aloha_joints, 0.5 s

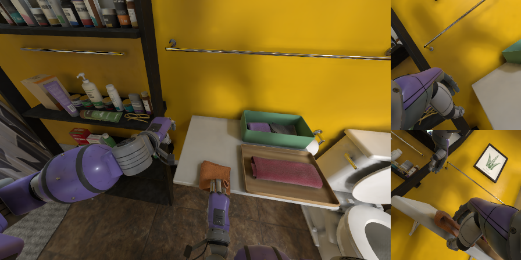R joints 52 29 -101 109 -67 -95 103, 378 -28 13, 77 0 -64, 64 0 77, 44, tips 15 17 124, 24 77 126, 6 76 125, -10 40 66. L joints 55 54 -50 135 -4 -73 69, 508 168 161, 48 0 -88, -88 -1 -48, 35, tips 14 -22 125, 24 -72 125, 6 -72 125, -10 -40 66. Torso joints 410. Base. Head 9 45. Camera 174 13 533, 70 11 -70, 16 -99 0
[0.961, 0.936, -0.865, 2.354, -0.073, -1.270, 1.203, 0.37, 0.014, -0.022, 0.125, 0.024, -0.072, 0.125, 0.006, -0.072, 0.125, -0.010, -0.040, 0.066, 0.910, 0.502, -1.771, 1.908, -1.170, -1.665, 1.798, 0.46, 0.015, 0.017, 0.124, 0.024, 0.077, 0.126, 0.006, 0.076, 0.125, -0.010, 0.040, 0.066, 0.410, 0.000, 0.000, 0.000, 0.161, 0.779]

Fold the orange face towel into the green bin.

[0.961, 0.936, -0.865, 2.354, -0.073, -1.270, 1.202, 0.37, 0.015, -0.022, 0.124, 0.024, -0.072, 0.125, 0.006, -0.072, 0.125, -0.010, -0.040, 0.066, 0.910, 0.501, -1.769, 1.904, -1.168, -1.662, 1.800, 0.33, 0.015, 0.024, 0.124, 0.024, 0.069, 0.126, 0.006, 0.070, 0.125, -0.010, 0.040, 0.066, 0.410, 0.000, 0.000, 0.000, 0.163, 0.779]
